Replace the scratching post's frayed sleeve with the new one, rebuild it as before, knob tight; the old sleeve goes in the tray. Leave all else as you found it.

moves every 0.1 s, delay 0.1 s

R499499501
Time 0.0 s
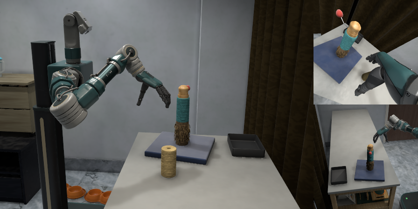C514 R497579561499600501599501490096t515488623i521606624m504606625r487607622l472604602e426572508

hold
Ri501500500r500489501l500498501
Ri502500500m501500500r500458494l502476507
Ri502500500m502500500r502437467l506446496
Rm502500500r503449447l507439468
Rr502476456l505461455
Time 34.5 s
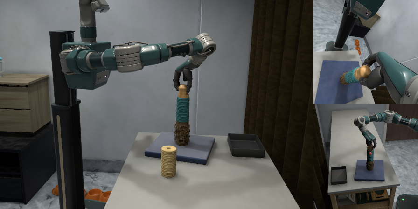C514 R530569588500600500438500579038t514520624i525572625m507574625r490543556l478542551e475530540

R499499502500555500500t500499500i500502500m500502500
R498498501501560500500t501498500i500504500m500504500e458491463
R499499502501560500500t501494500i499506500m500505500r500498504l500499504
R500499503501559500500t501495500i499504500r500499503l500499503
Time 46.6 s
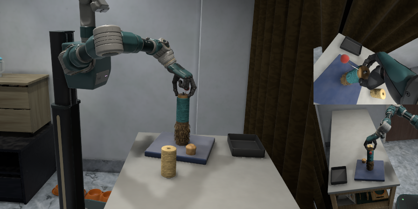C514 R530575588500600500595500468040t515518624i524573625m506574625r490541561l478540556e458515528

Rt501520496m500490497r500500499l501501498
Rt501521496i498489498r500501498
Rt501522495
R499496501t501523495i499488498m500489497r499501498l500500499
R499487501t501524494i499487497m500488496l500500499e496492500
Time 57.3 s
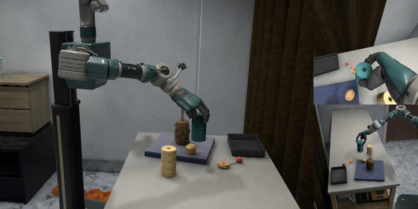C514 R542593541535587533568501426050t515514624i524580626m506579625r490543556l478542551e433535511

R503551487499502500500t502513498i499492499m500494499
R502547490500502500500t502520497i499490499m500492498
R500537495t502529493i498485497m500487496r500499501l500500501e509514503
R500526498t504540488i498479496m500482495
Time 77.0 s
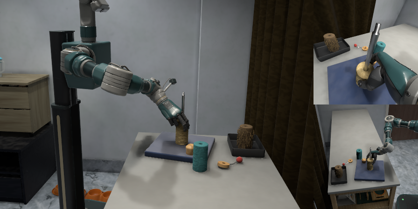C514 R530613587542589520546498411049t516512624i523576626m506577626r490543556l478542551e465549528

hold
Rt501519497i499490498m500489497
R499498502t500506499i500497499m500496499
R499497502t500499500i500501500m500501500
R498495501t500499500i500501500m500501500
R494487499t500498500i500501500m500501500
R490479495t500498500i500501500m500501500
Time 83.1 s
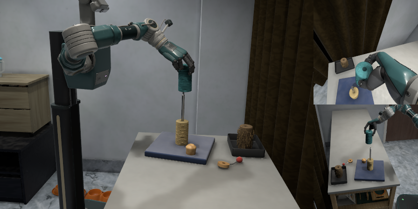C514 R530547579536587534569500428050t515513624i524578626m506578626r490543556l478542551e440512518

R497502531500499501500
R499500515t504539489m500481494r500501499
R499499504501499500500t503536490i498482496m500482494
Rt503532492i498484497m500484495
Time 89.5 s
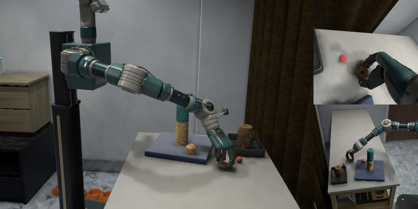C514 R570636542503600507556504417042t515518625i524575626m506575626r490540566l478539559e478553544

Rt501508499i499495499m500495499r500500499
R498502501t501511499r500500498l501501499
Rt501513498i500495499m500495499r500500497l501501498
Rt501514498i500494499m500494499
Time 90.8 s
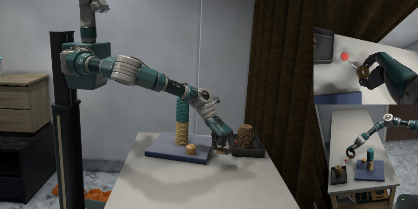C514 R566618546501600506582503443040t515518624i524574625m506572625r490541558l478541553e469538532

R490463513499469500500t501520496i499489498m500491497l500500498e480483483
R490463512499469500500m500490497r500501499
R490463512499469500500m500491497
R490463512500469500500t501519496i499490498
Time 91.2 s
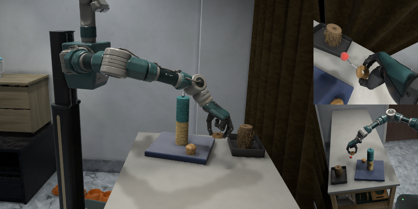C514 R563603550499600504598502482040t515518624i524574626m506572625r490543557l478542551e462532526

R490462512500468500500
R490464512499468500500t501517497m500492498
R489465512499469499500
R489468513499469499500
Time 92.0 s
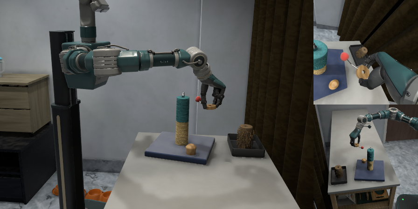C514 R555578559498600501581501559040t515518624i524573625m507572625r490543556l478542551e458532523

R486478516500469499500t501518497
R485481517500469499500
R485483518500469499500
R484486519500469499500
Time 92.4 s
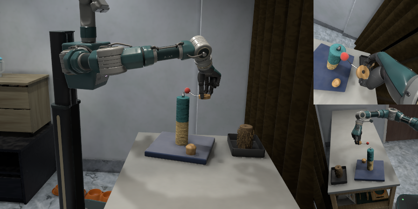C514 R549568566500600500543500590040t515518624i524573625m507572625r490543556l478542551e463531527

R483489520500469500500t502517497e516498514
R482492520500469500500e515497514
R482494522500469500500e515498515
R481497522500469499500e515502514
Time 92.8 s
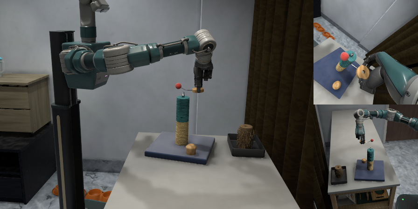C514 R543564574501600501502499600040t515518624i524573625m507572625r490543556l478542551e468530532

R481500523500469499500e514502514
R480503524501469500500t501514498i498493499m500494499e513503514
R479507525501469500500t501511498i499494499m500495499e513503514
R480509524501471500500t501512498i499494499e512506513
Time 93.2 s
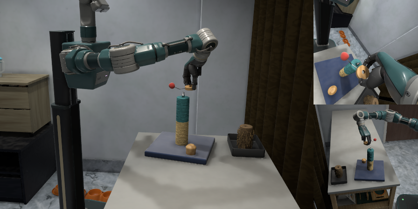C514 R535564582502600502460499591040t515518624i524574625m507572626r490543556l478542551e473531537

R482509522500475500500
R488506514500484500500t501513498i499493499
Rt501514498
hold
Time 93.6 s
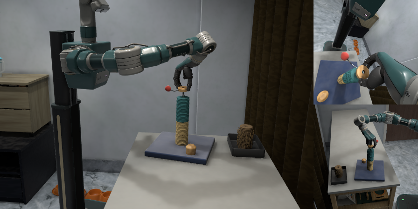C514 R530567589501600503434498575041t516518624i524574626m507572626r490543556l478542551e476533540

hold
hold
R499498502499508501500
R500496502499517501500
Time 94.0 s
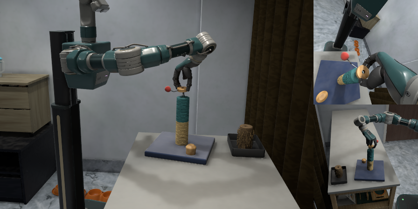C514 R530567589501600503435498576040t516518624i524574626m507572626r490543556l478542551e475533539

R500495501499527501500t500512498
R500495500500533501500e480498478
R500496500500537502500e476496476
R501497500500540502500t501513498e474495476
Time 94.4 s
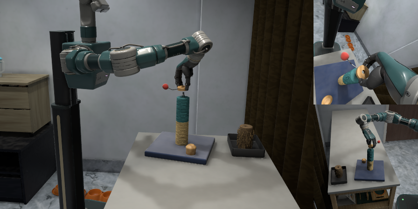C514 R530566589500600502468498595040t515518624i524574626m507572626r490543556l478542551e468532531

R501499500500541502500t501515497i499492498m500493498
R500499500501541502500t501517497i499491499
R500500500502541502500i499491498e472493480
R500499499502541501500t501518496i499490498m499492497
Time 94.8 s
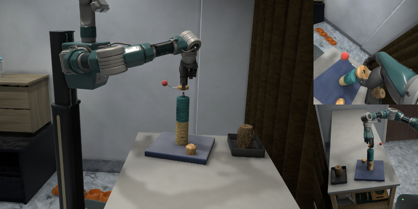C514 R530566589497600503524498597040t515518624i524574626m507572626r490543556l478542551e457530523

R500499499501540501500t501517497
R499499500502540501500i499491498m500493498
R499499500502541501500t501518496m500493498e480480493
R499499499502541501500t501519496i498490498m500492498
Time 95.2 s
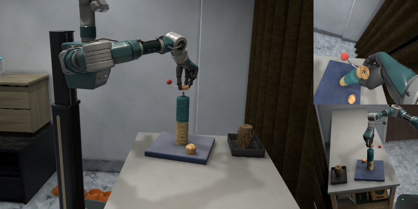C514 R531566588498600505567497575040t515518624i524573625m506572625r490543556l478542551e450526519

R498498500502541501500
R498499500503541501500
R498499500503539500500
R499499500502537500500e505484508
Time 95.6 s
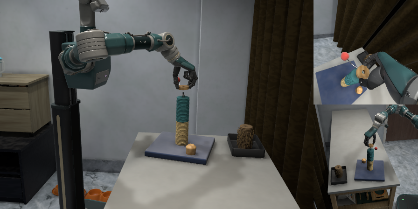C514 R530566587501600509598497521040t515518624i523574625m506572625r490543556l478542551e446516520

R499499501502531500500
R499499501501524499500t501520496
R498500501501514500500
Rt500514498i499492499m500494499r499500499
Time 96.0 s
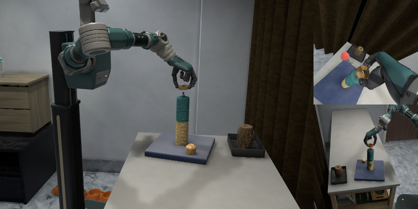C514 R530566587505599510599496484040t515518624i523574625m506572625r490543556l478542551e448513522

hold
hold
R499505504499499500500t501513498i499493499m500494498
R498511505498500501500
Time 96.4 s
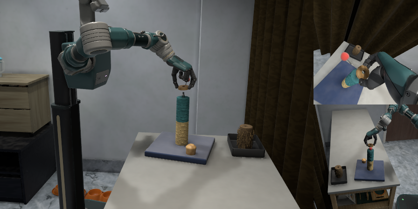C514 R530566586506599510598497479040t515518624i523574626m506572626r489543556l478542551e449512523

R498516504t501512498m500495498
R499516502e503504500
R499515501i500493499
R499513501t501513498
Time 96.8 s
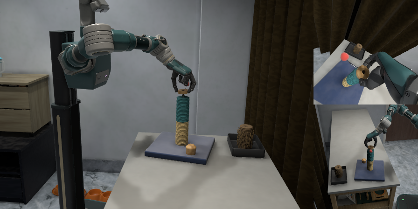C514 R530572587504600509598497479040t515518624i523574626m506573625r489543556l478542551e451514523

R499508501t501514498m500494499
Rt501515497i499491498
Rt502517497i498490498m500492498
Rt502513498i499492498m500493498
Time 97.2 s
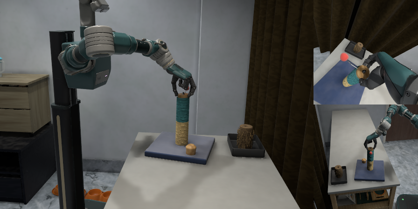C514 R530575587505599509598497479040t514518624i524574626m506573626r489543556l478542551e452515523

Rt502512498
Rt501506499i500496499m500497499
R499499502t499500500i500500501m500500501
R499498502t500499500i500501500m500501500
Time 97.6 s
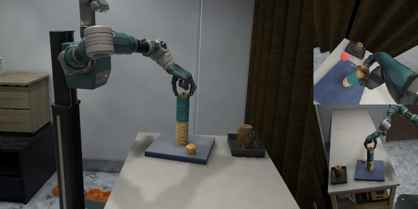C514 R530575587505600509598497479041t515518624i524575625m506574626r489543556l478542551e452515523

Rt500499500i500501500m500501500
R499492501t500498500i500502500m500502500
R498481499500499500500t500497500i500502500m500502500
R501481490500493500500t500492500i499508500m500509499r500499504l501499503
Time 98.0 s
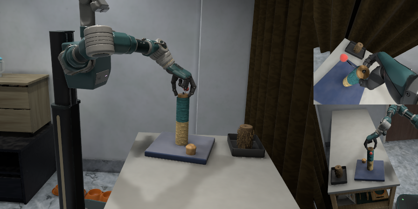C514 R530573587505599509598497479045t514516624i524577626m506576626r489543556l478542551e451514523

R506495476499483501500t501488500i500512499m500513499
R511516465497475501500r500498507l501498506
R513531464497471500500e484526484
R511542470497469500500r500501503l500500503e490527488
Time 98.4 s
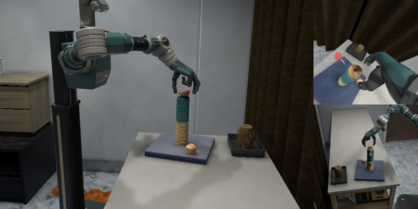C514 R532571579502600508600498499067t515506624i524588625m506588625r490541560l478540554e445518519

R509547476497468500500r500500502l500500502
R506551481497468499500r500500502
R505552484497468498500
R504554486497468498500t500501500l501500501
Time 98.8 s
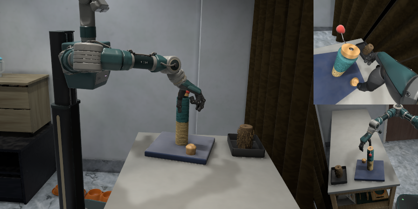C514 R536592567498600505589499546071t515504624i524589625m506589625r490541565l478539558e444533515

R504554489497468498500r500499501
R503550491497471499500
R502541494498476498500e515526509
R500527496498484498500e511517507
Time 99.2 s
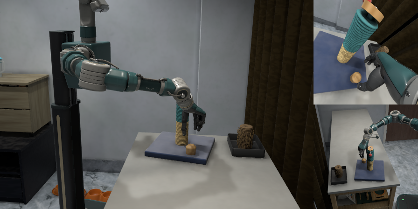C514 R538613562499600501563500578070t515504624i524589625m506589625r490540566l479539559e450547518

R499512499499492499500
R499502501
hold
hold
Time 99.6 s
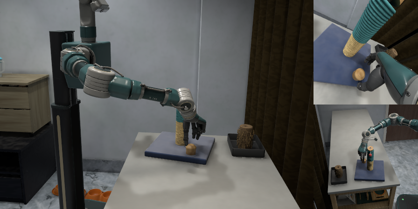C514 R538618562500600501554500584070t515504624i524589625m506589625r490540566l479539559e451549519

R499509502t500506500i500493500m500494500
R498519502t500512500i500487500m500489500
R498525502t500512500i500487500m500488500
R499521501t500511500i499487500m500488500
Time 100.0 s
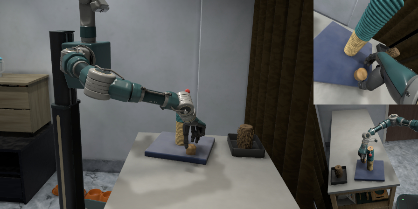C514 R537623562500600500554500584054t515512624i524580625m506581625r490540566l479539559e451551519

R499513501t500510500i499495500m500490500
Ri500496500m500495500
Rt500504499i500497500m500497499
Rt502522495i499488498m500489496r500501498l500500498
Rt504537486i498481494m499481492r500500497
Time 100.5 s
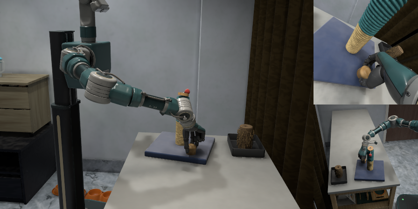C514 R537627562500600500554500584038t515519624i524572625m506573625r490540566l479539559e452554520

Rt504542483i497479493m499478491l501500497
Rt504541484i497478493m500478492r500500497
R499491502t502532489i498482495m500481494r500500497l501501498
R499476502t502529491i498484496m500483495l500500498
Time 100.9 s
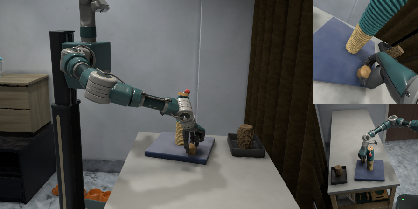C514 R537628562500600500554500584034t516522624i524570625m506572625r490540562l479539556e452554520

R499459503t501525493i498487497m500486496r500500497l500500498e496479495
R498448505t501520495i498490498m501488497l500500498e497473495
R498442507t500516496i499491498m501490497r500501497l500501498e497471496
R498439508t500514497i499492498m500491497l500501498
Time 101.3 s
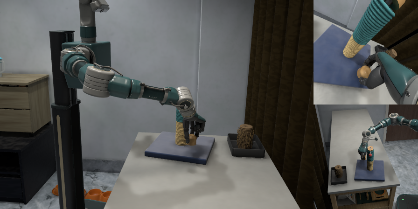C514 R537614562500600500554500584035t515521624i524570625m506572626r490540559l479540554e450547518

R498438507t500513498i499493499r500501498
R497439508500499500500t501517496i498491498m500490497r500501498l500501499
R496440511500495500500t501523494i498489497m500488496l500501499e503476503
R495441515500489500500t502524494r500501499e507477506
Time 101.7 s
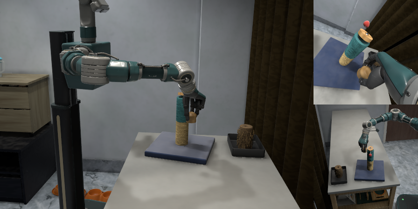C514 R536587565500600500554500584036t515520624i524569625m506571625r490541557l478541552e449534517

R494445521500478500500t502525493m500487496r500502499e517481512
R491453529499465501500t502527493i498488497m500486496e529487520
R489465536499453501500t502531491i498486496m500484495e539492528
R488480539500446501500t503534489i498484496m500483494e543497534
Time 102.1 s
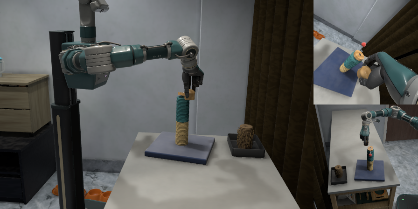C514 R534568572500600500529500596035t515520624i524569625m506572625r490543556l478542551e454529521

R488493536500447501500e542502536
R490501530500454500500t503532490i498485496e535503533
R493503521500468500500t502529491i498486496m500485494e524501525
R496502511500484501500t502525493i498488497m500487496e512500514
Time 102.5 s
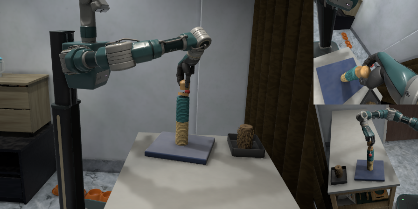C514 R530563587501600500455500589035t515521624i524569625m506571625r490543556l478542551e472528536

Rt501520496i498491498m501489497e505500506
Rt501514498i498494499m501492498
R499500501500500500500t500513498
R499500502t501512498i499494499m500493498
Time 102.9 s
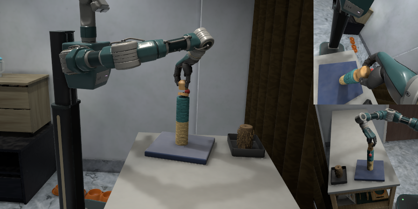C514 R529564588500600500448500585036t515520625i524570626m506572626r490543556l478542551e473528537

R499501502i499495499m500494498
R499505501t501513497m500493498
R499508500t501515497i499494498m500492498
R499510500t501516496i499493498m500491497
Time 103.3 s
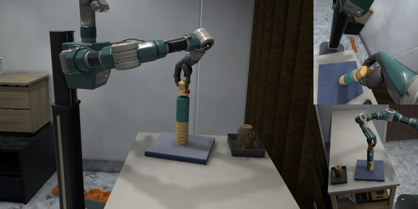C514 R529565588500600500448500585036t515520624i524570626m506572626r490543556l478542551e472529537

R499508501t501520496i499491498m500490497
R499505501t502523494i498489497m500488496
Rt502525494i498488497m500487496
hold
